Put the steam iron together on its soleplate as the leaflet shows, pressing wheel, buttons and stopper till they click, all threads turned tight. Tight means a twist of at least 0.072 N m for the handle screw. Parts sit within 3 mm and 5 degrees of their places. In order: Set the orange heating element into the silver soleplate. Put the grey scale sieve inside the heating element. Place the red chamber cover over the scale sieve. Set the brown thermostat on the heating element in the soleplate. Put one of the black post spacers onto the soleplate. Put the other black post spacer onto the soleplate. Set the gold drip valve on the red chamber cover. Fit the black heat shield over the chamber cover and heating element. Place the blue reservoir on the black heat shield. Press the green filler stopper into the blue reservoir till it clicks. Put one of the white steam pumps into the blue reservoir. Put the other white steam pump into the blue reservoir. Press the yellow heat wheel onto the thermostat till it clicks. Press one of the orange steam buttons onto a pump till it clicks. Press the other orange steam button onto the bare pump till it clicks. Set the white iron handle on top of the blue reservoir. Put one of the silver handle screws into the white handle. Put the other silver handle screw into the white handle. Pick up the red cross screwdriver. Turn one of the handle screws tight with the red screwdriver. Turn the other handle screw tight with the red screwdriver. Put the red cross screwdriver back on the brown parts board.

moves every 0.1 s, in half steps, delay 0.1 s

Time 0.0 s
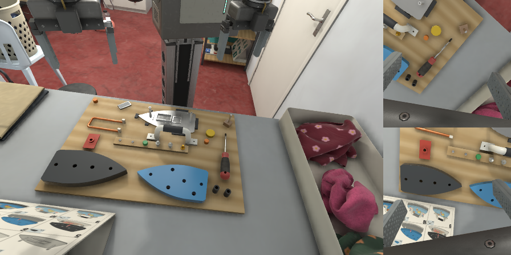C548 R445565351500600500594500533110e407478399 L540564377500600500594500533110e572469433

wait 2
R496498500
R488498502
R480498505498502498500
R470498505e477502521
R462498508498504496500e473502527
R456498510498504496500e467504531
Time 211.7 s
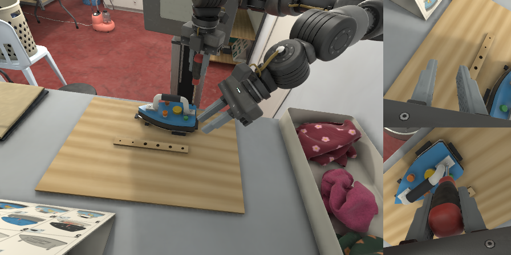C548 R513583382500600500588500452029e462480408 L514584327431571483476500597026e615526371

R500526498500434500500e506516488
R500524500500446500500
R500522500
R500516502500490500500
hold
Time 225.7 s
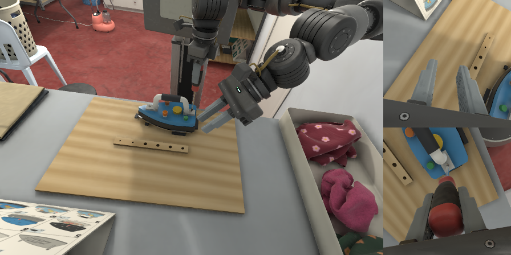C548 R513590382500600500546500589029e455502392 L514584327431571483476500597026e615526371

R500490500500536500500
R500490500500462500500
R502492500500406500500
R500498502498374500500
R502498502498364500500
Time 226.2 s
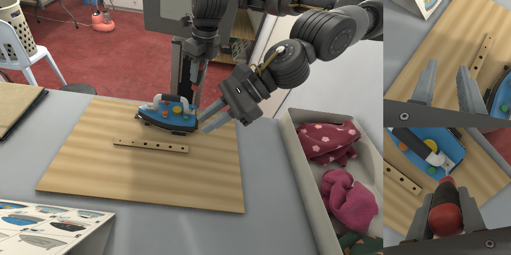C548 R513589381500600500556500583029e455500393 L514584327431571483476500597026e615526371

R500500502500364500500
R500500502500364500500
R500500502500364500500e509472518
R500498502500364500500
R500498504500362500500
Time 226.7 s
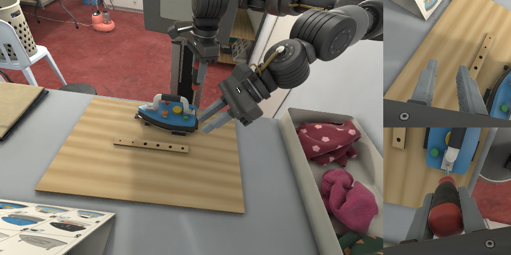C548 R513589382500600500451500587029e457494397 L514584327431571483476500597026e615526371

R500498504500362498500e511472520
R500500502500364498500
R498500502500364500500
R498500502498364500500
R498498502498364500500e517472525
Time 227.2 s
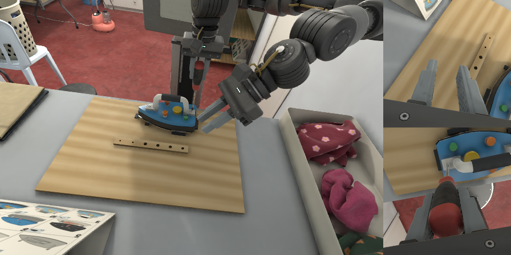C548 R514589382500600500400500495029e460488401 L514584327431571483476500597026e615526371

R498498500500364500500
R498498500500364500500e511484516
R498498500500364500500
R498500500500362500500e496500500
R498500500500362500500e496502498
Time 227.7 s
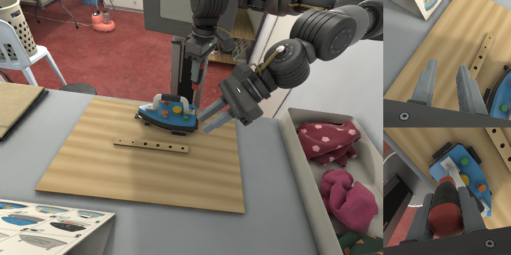C548 R513588382500600500460500408029e463483406 L514584327431571483476500597026e615526371

R498500498500364500500e496504496
R498498498500364500500e502498502
R498500498500374500500e498504496
R500506500500414500500
R500512500500460500500
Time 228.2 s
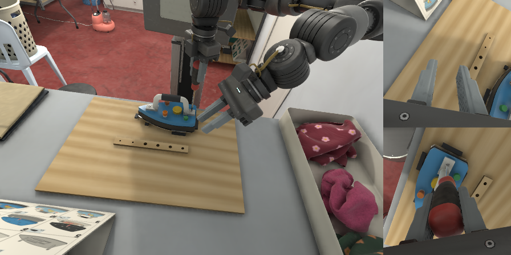C548 R513588382500600500564500423029e463484406 L514584327431571483476500597026e615526371

R500512500
hold
hold
R498504502502550500500
R500504502502600500500
